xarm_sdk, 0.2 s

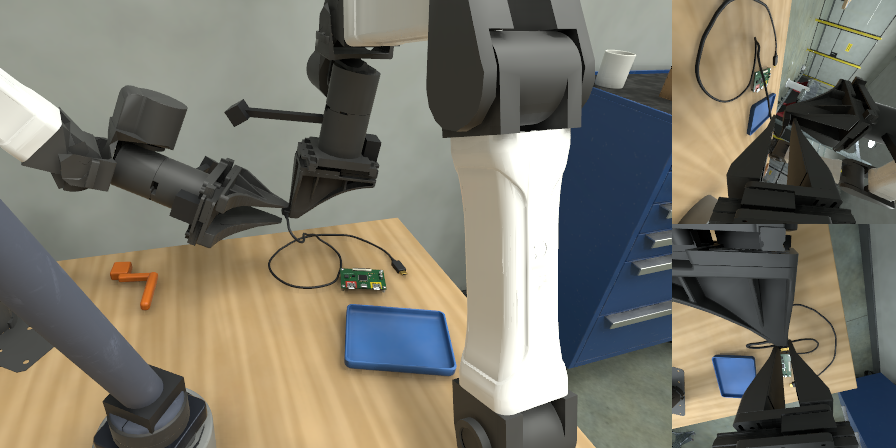R 308 4 113, -8 12 -99, 87 49 -1, 13. L 298 25 109, 24 -91 -35, 18 -31 93, 23. Camera -188 -212 421, 81 25 -52, 33 -94 6
right.set_servo_cartesian([308.2, 3.8, 112.8, -179.3, -8.3, 119.5])
right.set_gripper_position(145)
left.set_servo_cartesian([297.6, 24.7, 109.0, 110.4, 5.1, 17.0])
left.set_gripper_position(255)

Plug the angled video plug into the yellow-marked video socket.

right.set_gripper_position(31)
left.set_servo_cartesian([297.7, 23.1, 111.2, 110.0, 5.1, 16.6])
